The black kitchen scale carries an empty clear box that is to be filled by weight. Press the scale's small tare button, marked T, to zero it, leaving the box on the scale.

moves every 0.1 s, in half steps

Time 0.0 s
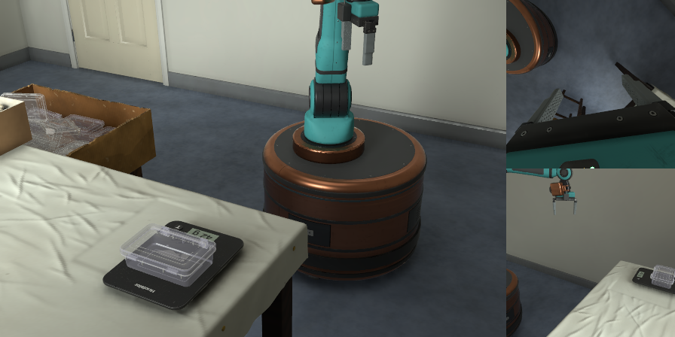C528 R556607594500600500526500403110

R502498502500500500460
R491498493498498500460
R476500477498494502460
R449506455496490504460
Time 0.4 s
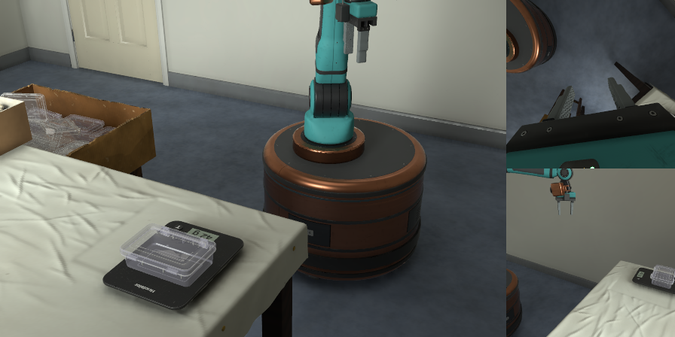C528 R554607592500600500527500404052

R425510433495484508460
R406516416493480511460
R398516406491478511500
R393518403491476511500
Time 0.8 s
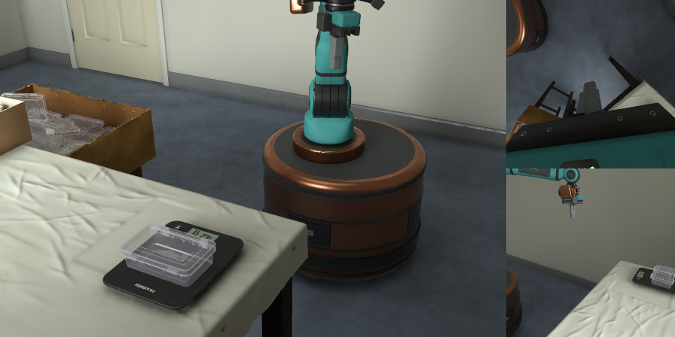C528 R540610579496600496537498407000

R393518401491476511500
R391518401491476513500
R393520401491476513500
R393520401491476513500
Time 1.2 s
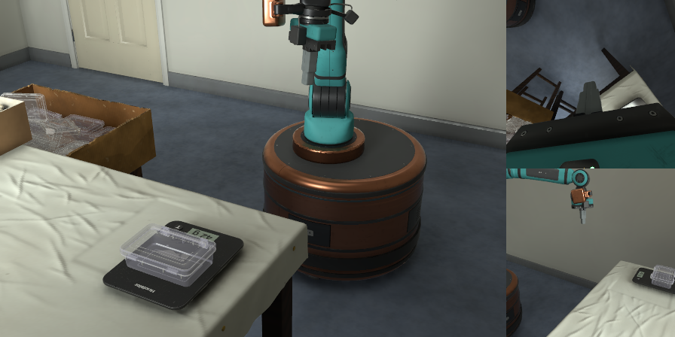C528 R524613564491599491549497413000

R393522401489476513500
R393522401489476513500
R395524401489478511500
R395526399491478511500
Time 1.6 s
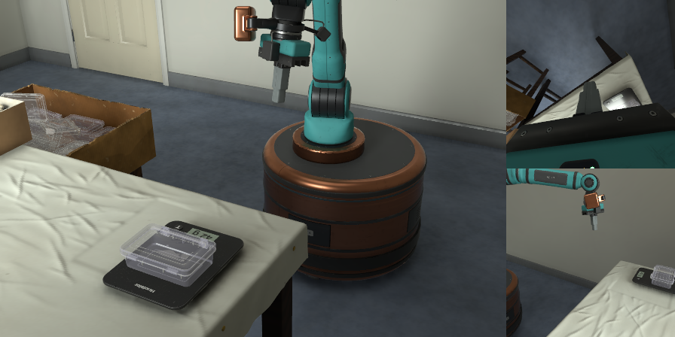C528 R510616550487598486558496419000

R395528399491476511500
R395532399491476513500
R397532400489476513500
R399536400489476513500
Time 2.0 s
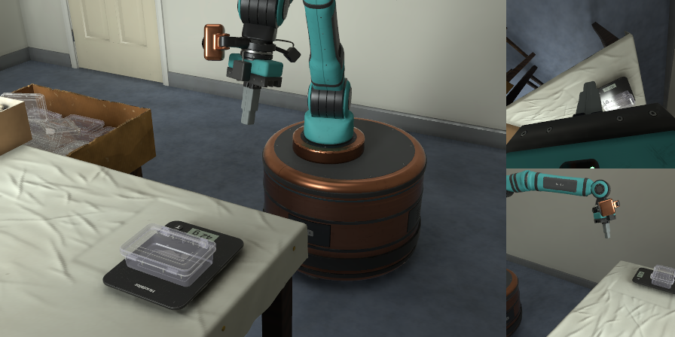C528 R492622532484596479569496428000

R401538400489476511500
R403542400491476511500
R403546400491478511500
R407552402491478513500
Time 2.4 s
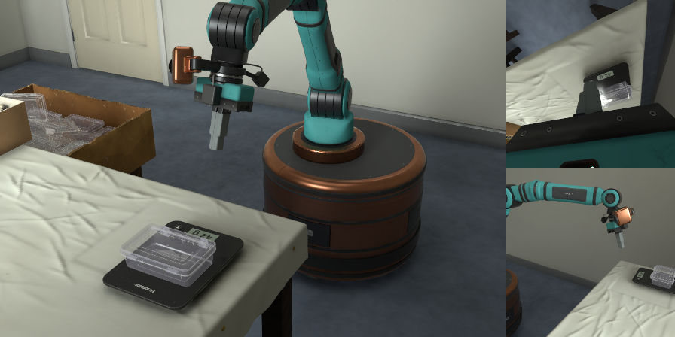C528 R476629517482594473578497437000

R412560404489476513500
R420564411489478511500
R433564422491480509500
R450558437493484509500
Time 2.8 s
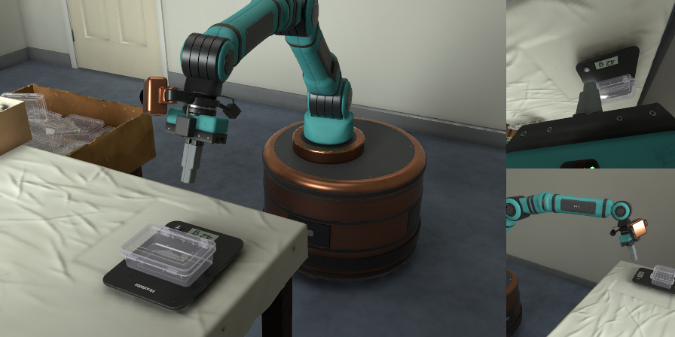C528 R465638505480592467584498446000

R465550454494486506500
R478536471
hold
R498506494498498502500
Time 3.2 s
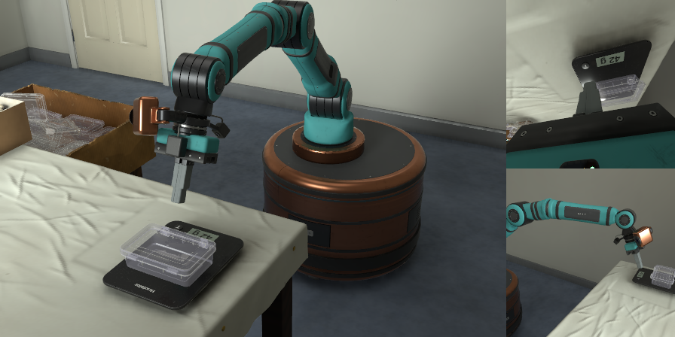C528 R460645498480591464587500451000

hold
R502496502
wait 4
R502494504
R502492506
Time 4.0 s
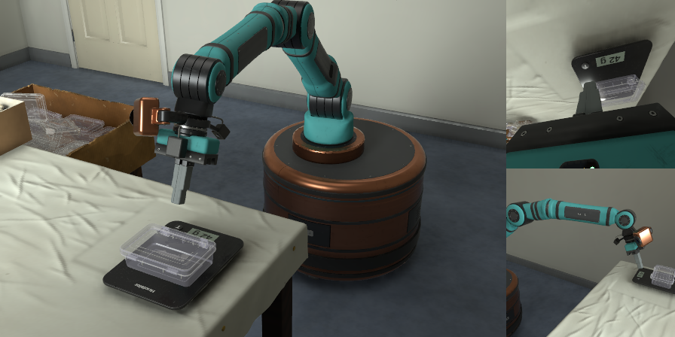C528 R460645498480591463587500451000

hold
hold
hold
hold
R494520498
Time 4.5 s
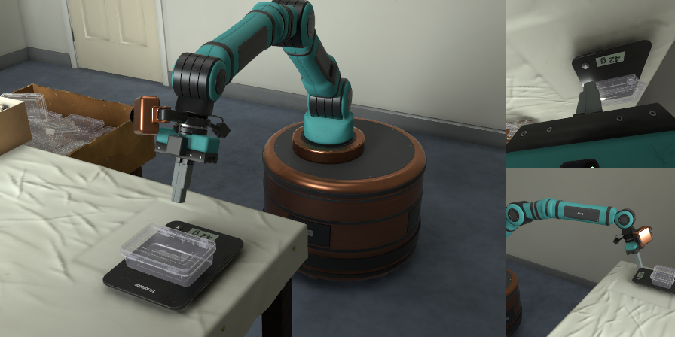C528 R461645498480591463587500451000

R488542495
R488562495
R492564497
R498552502
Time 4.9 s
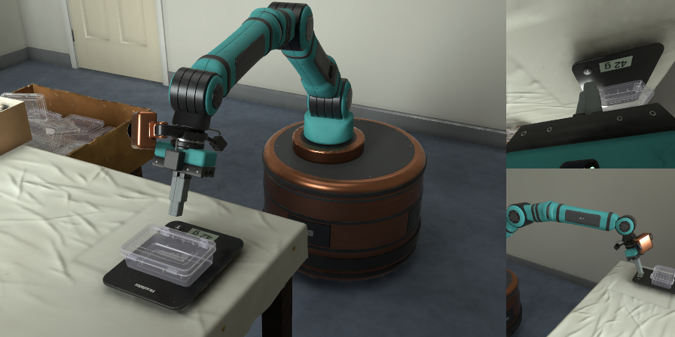C528 R459653497480591464587500451000

R500538502
R500526504
R500518502
hold
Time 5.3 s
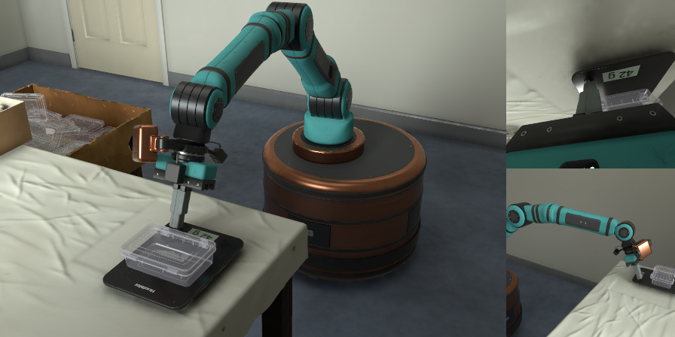C528 R459658497480591463587500451000

hold
hold
R502482504
R504460506500500500540
R509426513500500500540
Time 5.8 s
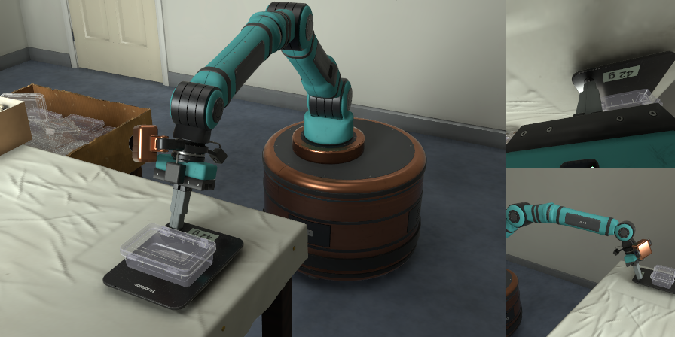C528 R459657498480591463587500451002

R514398525498500500540
R521382539500500500540
R527384552500500500540
R532398558500500500540
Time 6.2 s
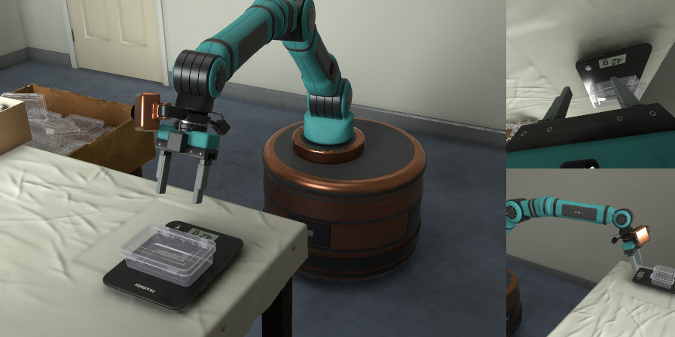C528 R461642502480591463587500451081

R532416558500500500529
R529434552
R523454543
R516470529
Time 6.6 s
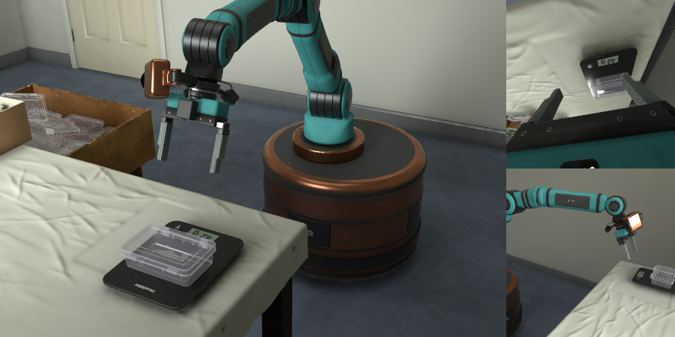C528 R466631510480591463587500451110

hold
hold
hold
hold
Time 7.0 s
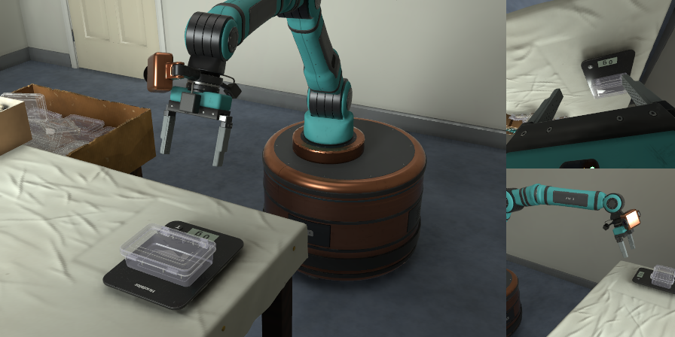C528 R466629512480591463587500451110

hold
hold
hold
hold
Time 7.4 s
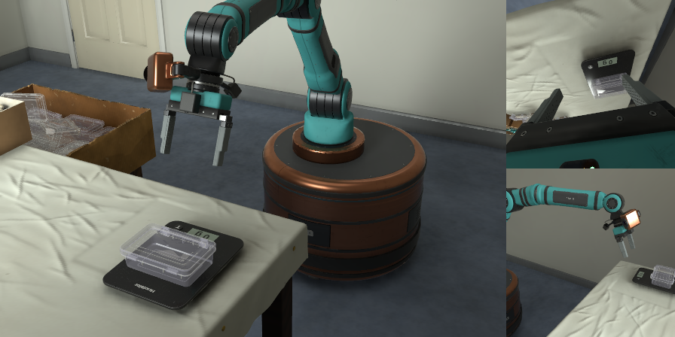C528 R466629512480591463587500451110

hold
hold
hold
hold
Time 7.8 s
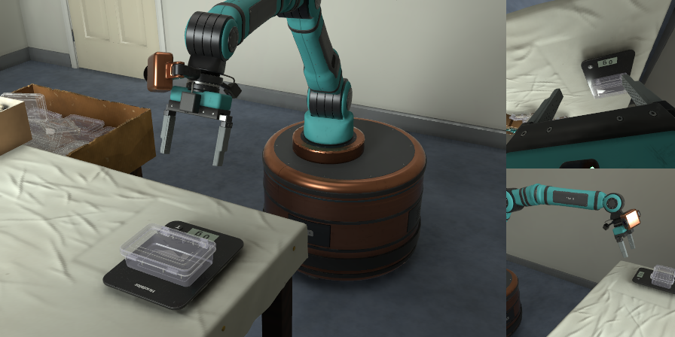C528 R466629512480591463587500451110

done
